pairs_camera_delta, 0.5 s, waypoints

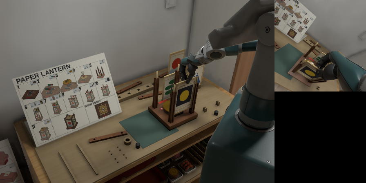R 208 -49 1166, -2 81 59, -56 -49 66, 0, tips 15 40 125, 24 55 125, 6 54 126, -10 43 56, -22 42 51. Base. Camera 881, 0 -82 -58

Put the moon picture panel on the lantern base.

position x=+0 y=+5 z=+4 rotation rx=+0.1 ry=+0.0 rz=+0.0 thumb thumb_x=+1 thumb_y=+16 thumb_z=-5 index index_x=-2 index_y=-8 index_z=-3 middle middle_x=-1 middle_y=-8 middle_z=-4 ring ring_x=+0 ring_y=+0 ring_z=+0 little little_x=+1 little_y=+0 little_z=+1
